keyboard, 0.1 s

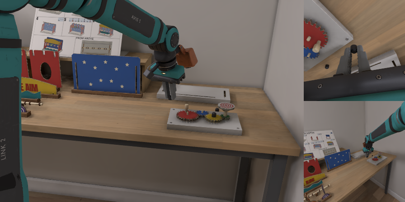R 76 356 990, 16 95 26, -83 -1 56, 14. Camera 1210, 1 36 93, 100 -2 0

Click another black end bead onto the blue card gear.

> d17 r5 s9 e2 x14
